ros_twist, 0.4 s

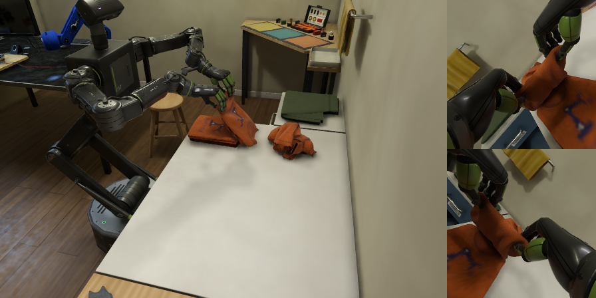R 570 -70 168, 46 8 -88, 81 36 46, 0, tips 22 45 121, 19 63 127, 4 57 125, -12 52 122, -28 54 110. L 565 66 166, 46 -8 -89, -82 34 -45, 3, tips 15 -44 122, 20 -62 126, 4 -60 126, -13 -54 122, -28 -54 110. Base. Camera 916 -1222 776, -23 80 -56, 96 27 -2

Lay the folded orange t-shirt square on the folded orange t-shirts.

right_twist: {linear: {x: -0.035, y: 0.000, z: -0.029}, angular: {x: 0.00, y: -0.03, z: 0.00}}
right_gripper: {position: 0.000}
right_thumb: {thumb_x: 0.000, thumb_y: 0.000, thumb_z: 0.000}
right_index: {index_x: 0.000, index_y: 0.000, index_z: 0.000}
right_middle: {middle_x: 0.000, middle_y: 0.000, middle_z: 0.000}
right_ring: {ring_x: 0.000, ring_y: 0.000, ring_z: 0.000}
right_little: {little_x: 0.000, little_y: 0.000, little_z: 0.000}
left_twist: {linear: {x: -0.034, y: 0.000, z: -0.028}, angular: {x: 0.01, y: -0.04, z: 0.00}}
left_gripper: {position: 0.000}
left_thumb: {thumb_x: 0.000, thumb_y: 0.000, thumb_z: 0.000}
left_index: {index_x: 0.000, index_y: 0.000, index_z: 0.000}
left_middle: {middle_x: 0.000, middle_y: 0.000, middle_z: 0.000}
left_ring: {ring_x: 0.000, ring_y: 0.000, ring_z: 0.000}
left_little: {little_x: 0.000, little_y: 0.000, little_z: 0.000}
cmd_vel: {linear: {x: 0.000, y: 0.000}, angular: {z: 0.000}}
